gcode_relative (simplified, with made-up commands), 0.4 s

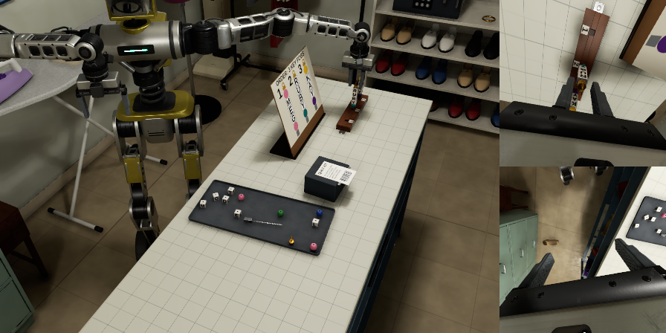R 357 -69 332, 0 0 -100, 0 100 0, 110. L -34 780 142, 0 1 -100, -45 -89 0, 30. Base. Camera 1580 311 1113, -77 2 -64, 6 100 -4

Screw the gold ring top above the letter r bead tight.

T2 G91 G1 X0.8 Y0.3 Z1.0 A-0.5 B0.0 C23.4 S30.3
